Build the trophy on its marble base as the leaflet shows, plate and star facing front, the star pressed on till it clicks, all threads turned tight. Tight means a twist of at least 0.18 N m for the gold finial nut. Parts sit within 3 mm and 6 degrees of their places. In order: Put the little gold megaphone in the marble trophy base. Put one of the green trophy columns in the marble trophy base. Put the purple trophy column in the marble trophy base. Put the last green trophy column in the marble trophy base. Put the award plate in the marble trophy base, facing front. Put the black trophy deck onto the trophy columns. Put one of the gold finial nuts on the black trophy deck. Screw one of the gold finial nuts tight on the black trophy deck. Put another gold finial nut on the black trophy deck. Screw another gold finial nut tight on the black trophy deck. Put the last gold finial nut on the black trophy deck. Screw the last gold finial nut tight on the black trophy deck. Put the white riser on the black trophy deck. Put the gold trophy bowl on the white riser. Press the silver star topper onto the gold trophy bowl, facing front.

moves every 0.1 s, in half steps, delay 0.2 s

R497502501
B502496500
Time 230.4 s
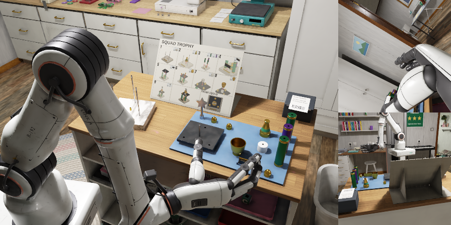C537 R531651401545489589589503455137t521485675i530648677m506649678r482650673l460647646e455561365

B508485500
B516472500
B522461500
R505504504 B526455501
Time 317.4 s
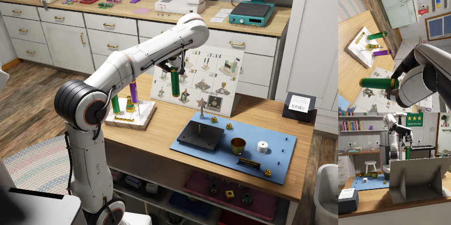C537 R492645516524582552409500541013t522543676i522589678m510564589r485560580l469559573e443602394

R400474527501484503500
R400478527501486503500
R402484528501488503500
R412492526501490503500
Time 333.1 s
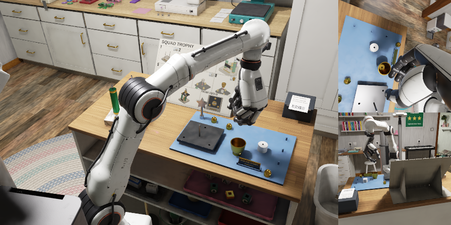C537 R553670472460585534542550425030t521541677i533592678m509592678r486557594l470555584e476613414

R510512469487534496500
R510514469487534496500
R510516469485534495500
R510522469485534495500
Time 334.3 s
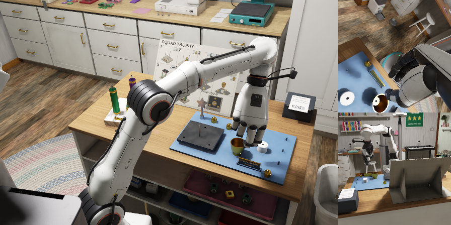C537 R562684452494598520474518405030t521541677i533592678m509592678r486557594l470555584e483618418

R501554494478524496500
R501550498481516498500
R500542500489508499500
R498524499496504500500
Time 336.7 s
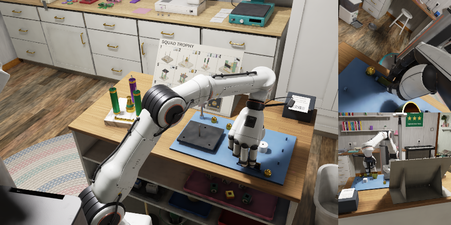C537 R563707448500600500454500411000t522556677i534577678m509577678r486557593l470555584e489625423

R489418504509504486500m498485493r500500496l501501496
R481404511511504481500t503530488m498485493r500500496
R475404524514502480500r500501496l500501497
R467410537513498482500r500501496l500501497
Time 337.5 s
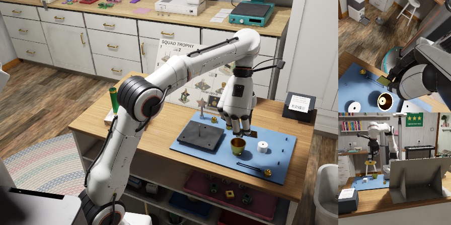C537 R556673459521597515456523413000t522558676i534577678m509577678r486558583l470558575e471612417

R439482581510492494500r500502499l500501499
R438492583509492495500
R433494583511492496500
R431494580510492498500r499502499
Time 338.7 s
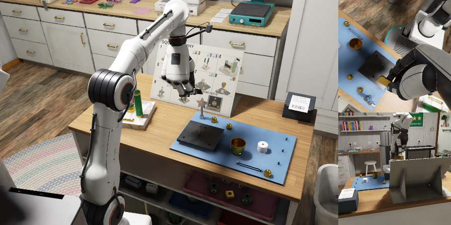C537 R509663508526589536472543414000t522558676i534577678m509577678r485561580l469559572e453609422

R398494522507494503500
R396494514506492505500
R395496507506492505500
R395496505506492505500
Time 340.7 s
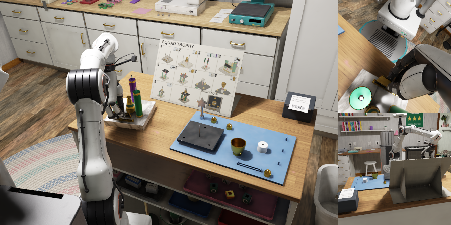C537 R438697519515596524476527407000t522558676i534577678m509577678r485561580l469559572e436613433

hold
R503500499
hold
hold
R501502498
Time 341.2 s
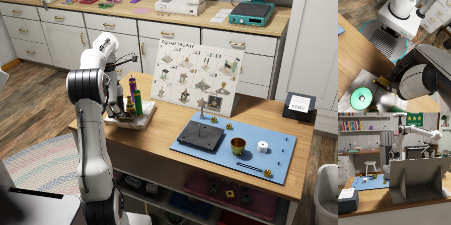C537 R438697519515596524476527407000t522558676i534577678m509577678r485561580l469559572e436613433

hold
R502502501
R503502504496502503500
R502502505494502504500
R504502506492502503500
R503502504
hold
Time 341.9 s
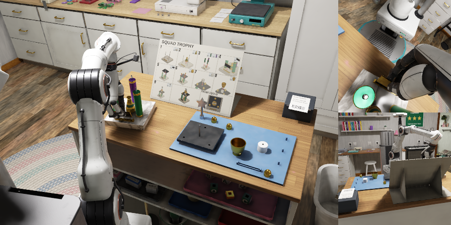C537 R439697519513597521475524406000t522558676i534577678m509577678r485561580l469559572e437616437

R501502498500500500500
hold
hold
R498508499498500499500
R498512499
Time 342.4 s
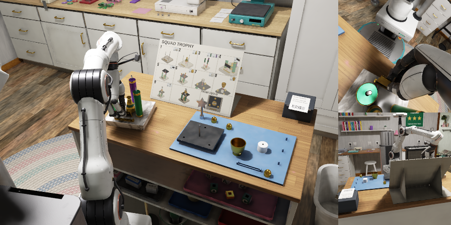C537 R439697520513597519474522406000t522558676i534577678m509577678r485561580l469559572e437616438

R500514500
R501510498499500502500
R498506499
R496504500
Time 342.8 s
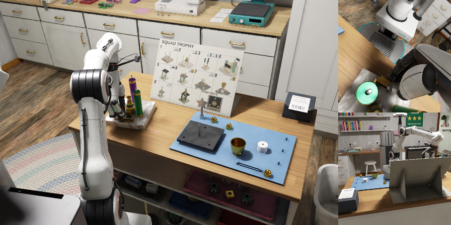C537 R439699520513597518474521406000t522558676i534577678m509577678r485561580l469559572e437617439

R498506499
R501508498502500501500
R500508496501500503500
R501504494
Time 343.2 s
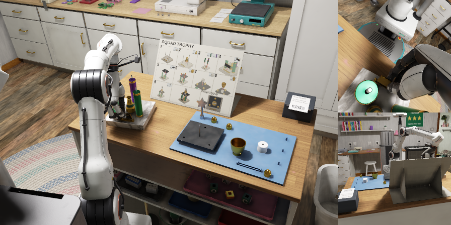C537 R438700520513598518474521406000t522558676i534577678m509577678r485561580l469559572e437617439

R502506496499500506500
R504506497498500508500
R504504500496500509500
R505504503494500508500
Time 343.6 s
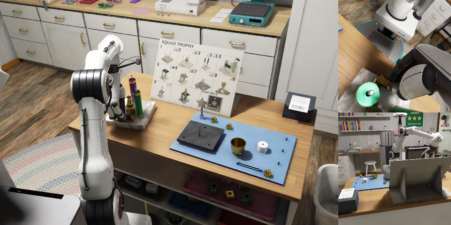C537 R439701520509598518473520406000t522558676i534577678m509577678r485561580l469559572e438617439

R505506504491500505500
R503508508492500503500
R502508510
R503506508
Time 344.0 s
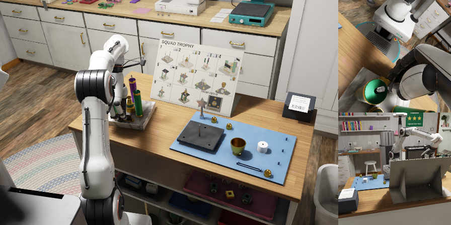C537 R439702520504599513473514405000t522558676i534577678m509577678r485561580l469559572e439620443

R503506504500500500500
hold
hold
R502506501501500498500t502515495i498492497m499492496
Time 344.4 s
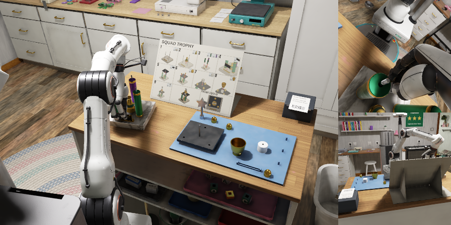C537 R439702521503599511473512405000t522558676i534576678m509577678r485561580l469559572e439621445

Rt500501500i500499500m500499500
R502504501t500499500i500501500m500501500
Rt500499499i500502500m500502500
Rt500499499i500503500m500503500
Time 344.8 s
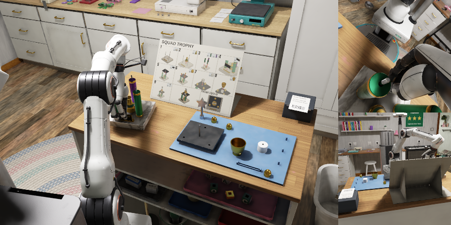C537 R439702521504599511473512405000t521555677i534577678m509577678r485561580l469559572e439621445

Rt500499500i500503500m500503500
Rt500494500i500507500m500506500r500497504l501498503
Ri500505500r501496505l501497505
Rt500496500i500503500m500503500r500499507l501497508
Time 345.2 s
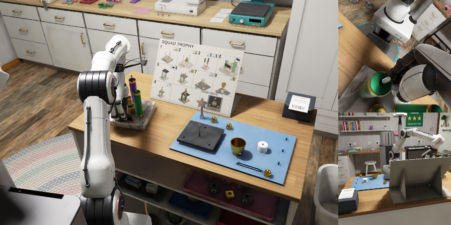C537 R440703522504599511473512405006t521554677i534580678m509580678r485561580l469559572e439621445

Rr500499505l500500505
Rl500499503
Rr500500503l501500502
Rr500500503l501500502
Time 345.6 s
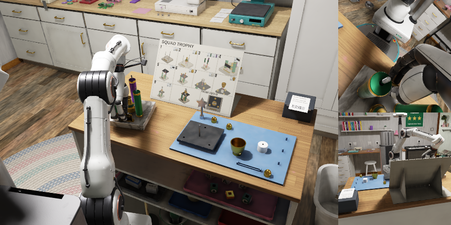C537 R440703522504599512473512405015t521549677i534584678m509585678r486558587l469557580e439621445

Rr500500503l501500502
Rr500500503l500500503
R500502500r500500503
R501502503l501500502
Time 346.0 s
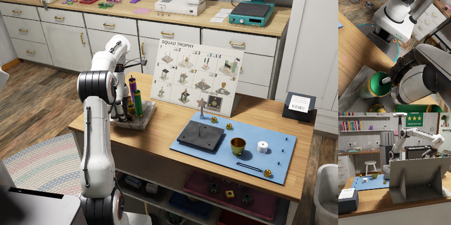C537 R440703522504599512473512405015t521549677i534584678m509585678r486557591l470556582e439621445

R502502505
R503502504
R502502501
hold
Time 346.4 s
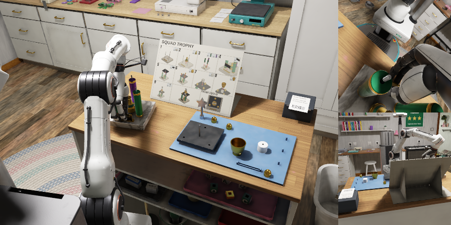C537 R440703523504599511473512405015t521549677i534584678m509585678r486558593l470556585e439622446

hold
R498500495
R499500493
R499502493
R498502495
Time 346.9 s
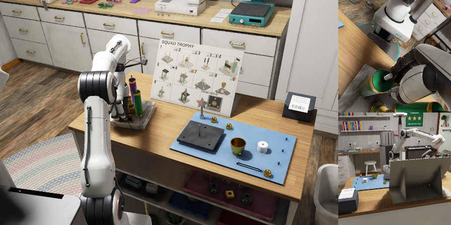C537 R440703522504599512473512405015t521549677i534584678m509585678r486558593l470556585e439622446

hold
hold
hold
R502502501
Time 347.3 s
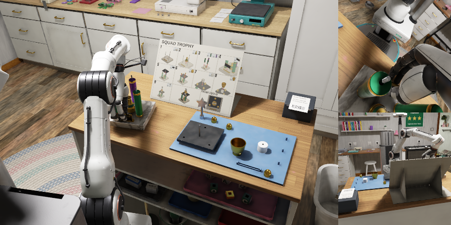C537 R439703522504599512473512405015t521549677i534584678m509585678r486558593l470556585e439621445

R503502504
R504502506
R502502505
hold
hold
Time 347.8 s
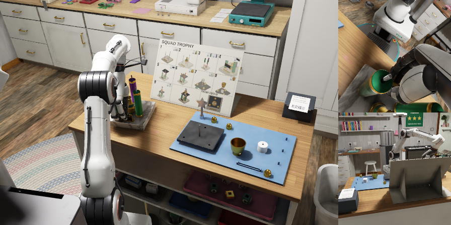C537 R440703523504599511473512405015t521549677i534584678m509585678r486558593l470556585e440623447

R500500496
R499500493
R498500490
R498502490
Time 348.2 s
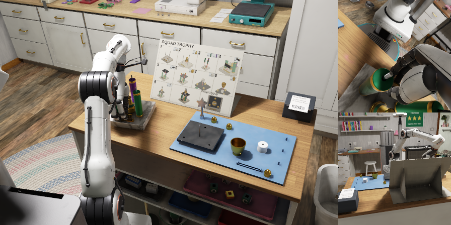C537 R440703523504599512473512405015t521549677i534584678m509585678r486558593l470556585e439622446

hold
hold
hold
R501500503
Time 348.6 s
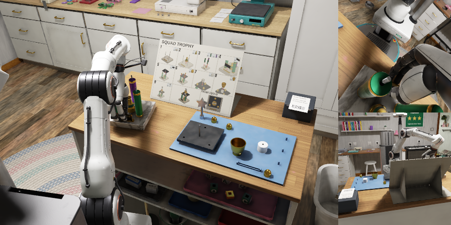C537 R440703522504599512473512405015t521549677i534584678m509585678r486558593l470556585e439621445

R503500508
R503502508
R502502505
hold
hold
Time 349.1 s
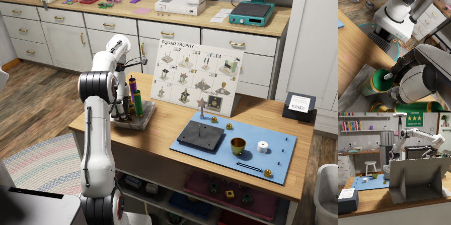C537 R440703524504599511473512405015t521549677i534584678m509585678r486558593l470556585e440623447

R500502496
R498502490
R496500489
R498500490
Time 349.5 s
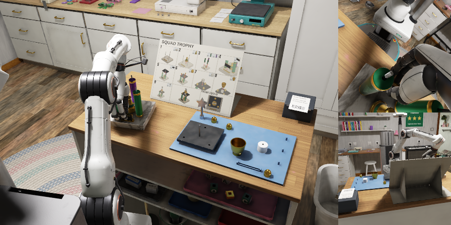C537 R440703523504599512473512405015t521549677i534584678m509585678r486558593l470556585e439622446

hold
R500502496
hold
hold
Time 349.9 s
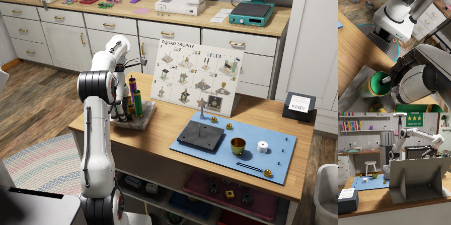C537 R440703522504599512473512405015t521549677i534584678m509585678r486558593l470556585e439621445

Rt500503500i500498500m500497500
Rt500502500i499500500m500499500
Rt500504499i500499500m500498499r500500497l500500497
Rt500502500i500497500m500497500r500500501l500499500
Rt500503499i500499500m500498500r500500499l500500499
Ri500499500m500499500r500500498l500500498
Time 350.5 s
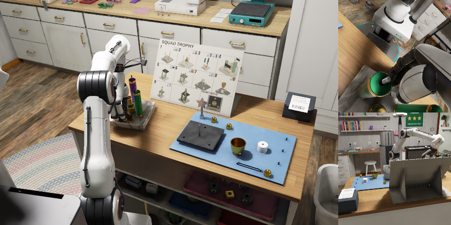C537 R440703522504599512473512405010t521552676i533583678m509582677r486558592l470556583e439621445

Rt500499500r500500501l500500501
Rt500502500i500498500m500499500r500500499l501500500
Rr500500498l501501498
Rr500500496l501501496
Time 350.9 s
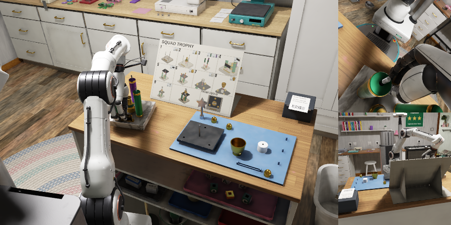C537 R440703522504599512473512405007t521553676i534582678m509581677r486557592l470555584e439621445

Rt500499500r500500502l500500502
Rt500498501r500500503l500500503
hold
Rr500500502l500500501
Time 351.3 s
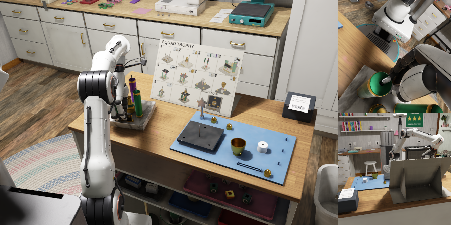C537 R440703522504599512473512405005t522554676i533580678m509580678r486557592l470556584e439621445

hold
R499500497t500497500i500502500m500503500
R499492497t500492500i500508500m500508500
R501482498t500487499i500513500m500514500
R501470498t500483499i500517500m500517500
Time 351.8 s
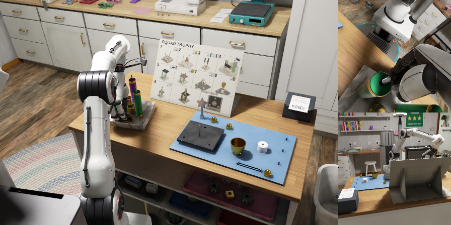C537 R439703522504599511473512405008t521552677i533581678m509581678r486557594l470556585e439621445

R501464498503500499500t500482500i500518500m500518500
R502456496507494499500t500482500i500518500m500517500
R501452494512490499500t500482500i500518500m500517500
R503448493514486498500t500482500i500517500m500517500
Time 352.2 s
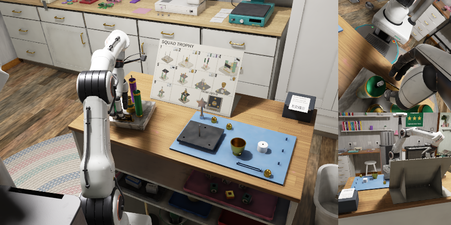C537 R440695522504599513473514405049t521532676i533602678m509602678r486557594l470556585e439619442

R507448495517484497500t500482500i500517500m500518500
R509452495515484496500t500482500i500517500m500518500
R512454494515484496500t500482500i500517500m500517500
R516456494515484496500t500483500i500517500m500517500
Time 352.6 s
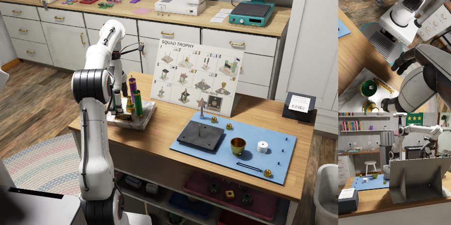C537 R441683521503597525484526405093t521510677i533624678m509624678r486557594l470556585e439613433

R523456493514482494500t500487500i500510501m500514500
R531458495512482493500t500491499m500509500
R539462497513482491500i500504499
R551472496511484490500i500503499
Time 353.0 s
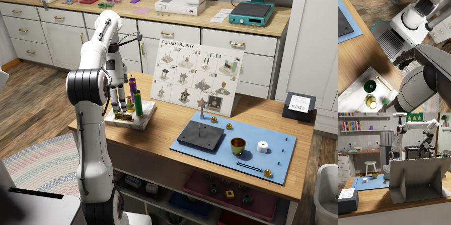C537 R445673521503593536498536407135t521489676i534644678m509645678r486557594l470556585e439609425

R558484495507484490500
R564494495505482489500
R565504498502480487500
R566512496499480488500
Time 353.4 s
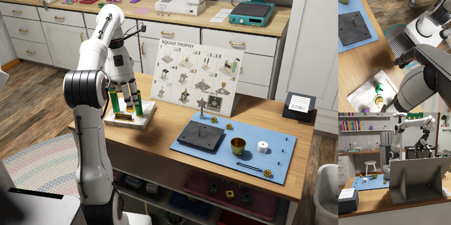C537 R456667521503590544513543411137t521486676i533644679m509647678r486557594l470556585e440607418

R562516496497480488500
R559516493497480488500
R558518490495482487500
R556516489494482488500
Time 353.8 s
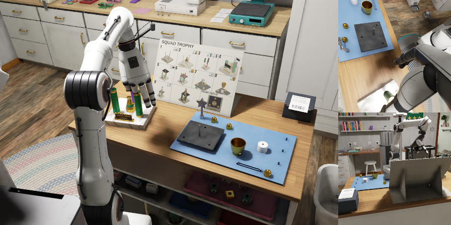C537 R471670520503590544531541414137t521486676i533644678m509647678r486557594l470556585e442606416

R555516487494480488500
R554516484494482490500
R553516481492482489500
R552516479492482489500
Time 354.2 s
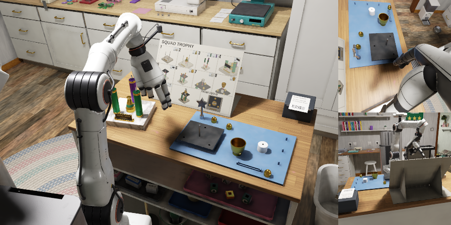C537 R483673517504591541547535419137t521486676i533644678m509647678r486557594l470556585e443605414

R551516478492482489500
R552516474489482490500
R551516471489482490500
R549514468489482490500
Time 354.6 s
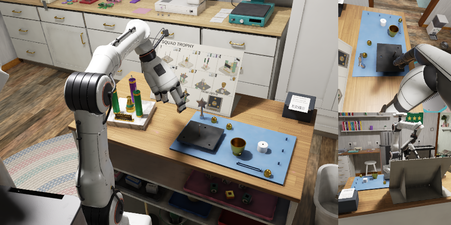C537 R497677512504594534562525426137t521486676i533644678m509647678r486557594l470556585e444605411

R549516468489482490500
R548518465486482491500
R548524465486484493500
R547528467486484493500
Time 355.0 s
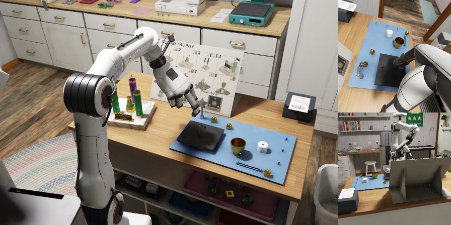C537 R506680505505596528572516433137t521486676i533644678m509647678r486557594l470556585e445604407

R546534469483484494500
R541540471482486496500
R536548475483486498500
R528550483483486498500
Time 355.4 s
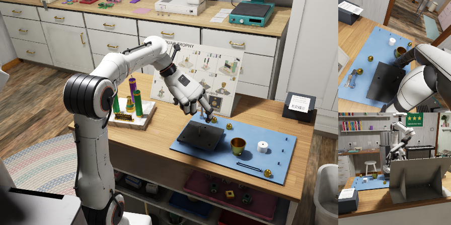C537 R517686497505598517581506442137t521486676i533644678m509647678r486557594l470556585e446604407

R519552487483488498500
R512550493485488499500
R506544496488492501500
R503534499490496502500
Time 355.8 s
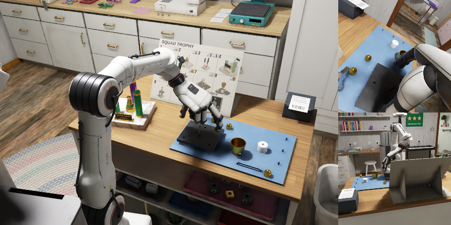C537 R522697493504600505587499450137t521486676i533644678m509647678r486557594l470556585e449605412

R503526499
R500512500498498499500
R498504499
R498500499500500500500
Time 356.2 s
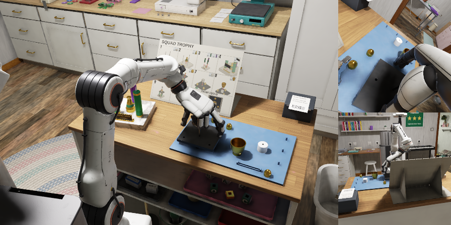C537 R523703493502600499588497453137t521486676i533644678m509647678r486557594l470556585e450606415

hold
Ri500503499
Rt500495498i500510496m500503498r500500501
Rt500483492i499520490m499514492r499504521l501498509
Rt500471484i497532479m498522486r495536555l499508540
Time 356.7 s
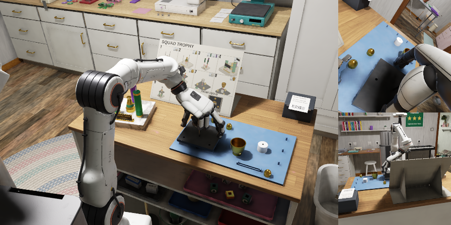C537 R523703493502600499589497454137t521486676i533645678m509647678r486557594l470556585e450606415

Rt500469478i497532473m497531477r492591559l492557563
Rt499478481m498521483r496618527l486615530
Rt500490489i499510488m498510490r500586498l487609495
Rt500496495m499507493r504537488l493563472
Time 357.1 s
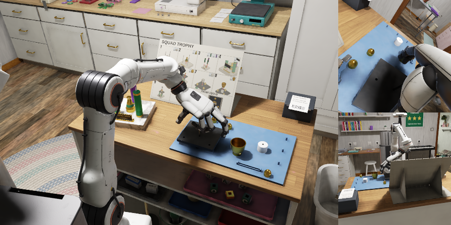C537 R523703493502600499589497454137t521454657i530678655m507675659r480616659l466584643e450606415

Ri500501498r502515491l500516485
R498506499t500502500i500497503m500498503r501504500l504496504
R496518498t500509506i500491510m500489512r500496507l504491509
R496532498t500511511i500488512m500488512r500490511l502487512
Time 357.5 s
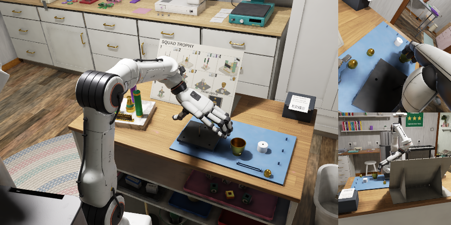C537 R523703493502600499589497454137t521447649i530684648m505684649r482682646l457672626e450606415

R496536498500502500500t500513512i500488512m500487512r500489511l501487511
R498532499t500510508i500487511m500487510r500489510l500487510
R498522499t500511507i500488510m500487510r500488510l500488508
Ri500487510m500487509r500488509l500490506
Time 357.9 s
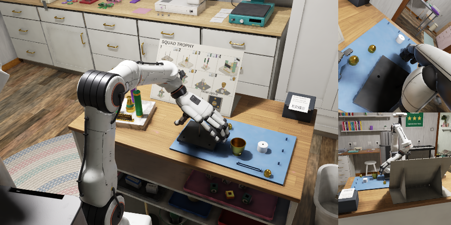C537 R523709492502600499588497453137t521460661i530671661m506670665r482672658l460656640e451607417

Rt500506503i500487508m500487507r500487508
Rt500503502i500486508m500487505r500487507l500499501
Rt500504502i500486506m500499500r500488505
Rt500507505i500489504r500489502
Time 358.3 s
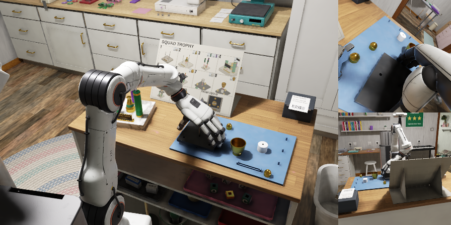C537 R523711492502600499588497453137t521471667i530655674m506653676r482656669l460645647e451607417

Rt500504502i500501500m500502500r500496501l500498501
Rt501508502i500498501m500496502r500499500
Rt501517503i500492502m500492502r500499501
Rt500521504i500485504m500492501r500495501
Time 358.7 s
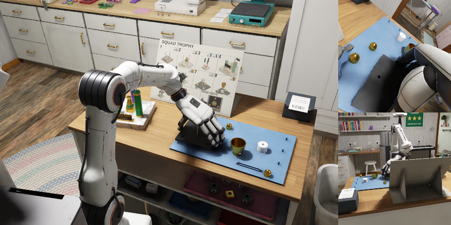C537 R523711492502600499588498453137t521474670i530651676m506651677r482647672l460644647e451607417

Rt499518504i499484504
Rt497518504i499480506m500490502r500493502l500499501
hold
Rt496517503
